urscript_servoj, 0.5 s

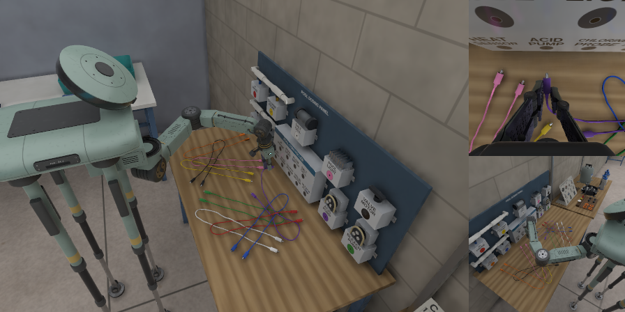R joints -51 95 86 98 -87 -86 -48, 796 16 71, 19 0 -98, 0 -100 0, 12. Torso joints 619. Base. Camera 225 -991 1072, 28 72 -63, 93 -36 0
servoj([-0.8888, 1.6508, 1.5016, 1.7105, -1.5134, -1.4970, -0.8324])
rq_move(228)
set_torso([0.619])
set_base([0.000, 0.000, 0.0000])

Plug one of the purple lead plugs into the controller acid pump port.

servoj([-0.8748, 1.6505, 1.5138, 1.6834, -1.5044, -1.4817, -0.8182])
rq_move(255)
